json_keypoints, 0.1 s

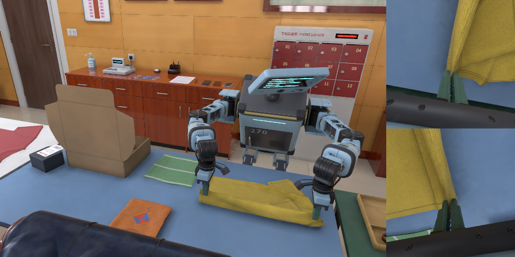R 694 -206 819, 0 0 -100, 100 -1 0, 4. L 694 225 816, 1 0 -100, -100 0 -1, 4. Base. Camera 1609 32 1536, -87 -28 -41, -31 95 1
{"right": {"points": [693.4, -206.0, 938.8, 681.6, -205.4, 818.8, 705.4, -205.6, 818.8]}, "left": {"points": [693.1, 224.6, 935.9, 682.0, 224.5, 815.8, 705.7, 224.5, 815.9]}, "base": [0.0, 0.0, 0.000]}

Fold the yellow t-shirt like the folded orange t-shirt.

{"right": {"points": [707.8, -205.5, 919.8, 697.7, -205.1, 799.8, 718.8, -205.3, 799.8]}, "left": {"points": [707.6, 224.7, 915.8, 698.0, 224.8, 795.8, 719.0, 224.8, 795.9]}, "base": [0.0, -0.1, 0.000]}
